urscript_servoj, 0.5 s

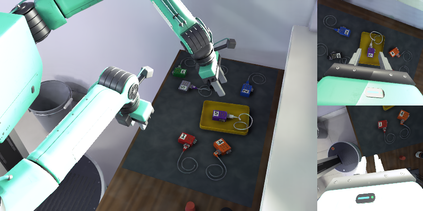R joints 104 27 -91 103 -75 77 -4, 543 -4 227, 4 27 -96, 99 -17 -1, 26. L joints 110 42 -117 91 81 -59 56, 743 277 153, 47 3 -88, 6 -100 0, 54. Torso joints 523. Camera 797 -540 941, -22 64 -74, 96 28 -4
servoj([1.8141, 0.4753, -1.5874, 1.8047, -1.3157, 1.3379, -0.0683]) # right
rq_move(196) # right
servoj([1.9223, 0.7326, -2.0490, 1.5834, 1.4111, -1.0229, 0.9827]) # left
rq_move(130) # left
set_torso([0.523])

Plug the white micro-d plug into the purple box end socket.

halt
